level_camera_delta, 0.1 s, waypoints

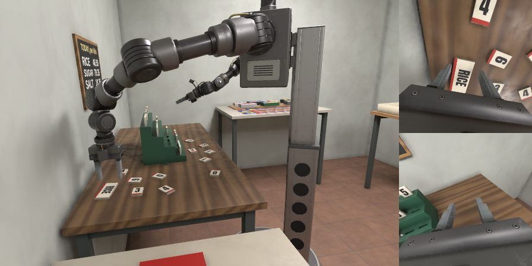R -144 203 1610, -91 39 11, 11 -2 99, 48. L -349 375 842, 1 100 0, 100 -1 3, 63. Base. Camera 419, -1 25 97, 100 4 0

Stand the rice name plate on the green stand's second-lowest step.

R500500500500500501500 L497509500500500501500 B500500500
